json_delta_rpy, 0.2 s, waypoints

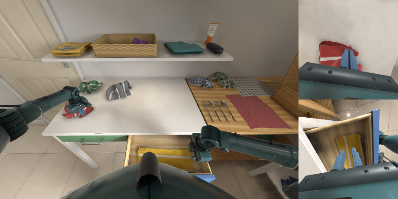R 318 -224 834, 7 -1 -100, -100 -1 -7, 22. L 578 456 836, 9 15 -98, -88 48 -1, 2. Base. Head 0 43. Camera 111 0 1404, 73 0 -68, 0 -100 0

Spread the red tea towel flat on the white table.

{"right": {"position": {"x": 1.5, "y": -1.7, "z": 7.0}, "rotation": {"roll": 0.8, "pitch": -0.2, "yaw": 0.0}}, "left": {"position": {"x": -0.6, "y": -2.3, "z": 6.0}, "rotation": {"roll": -0.7, "pitch": -0.3, "yaw": -0.5}, "grip": 0.00}, "base": {"forward": 0.2, "left": 0.0, "turn_left": 0.0}, "head": {"pan": 0.1, "tilt": -0.2}}
